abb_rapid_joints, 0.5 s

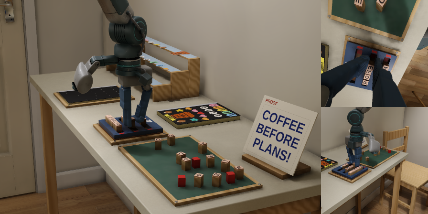R joints -12 58 85 -1 37 -59, 644 125 36, 0 -1 -100, -94 33 0, 15. Torso joints 266. Camera -233 -922 502, 66 69 -30, 73 -69 0
MoveAbsJ [-11.6,58.4,84.7,-0.6,36.7,-58.5], vmax, fine, tool0;
g_MoveTo 14.9;
Set_torso [265.6];

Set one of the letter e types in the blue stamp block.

MoveAbsJ [-11.6,59.3,84.4,-0.6,36.1,-58.5], vmax, fine, tool0;
g_MoveTo 11.8;
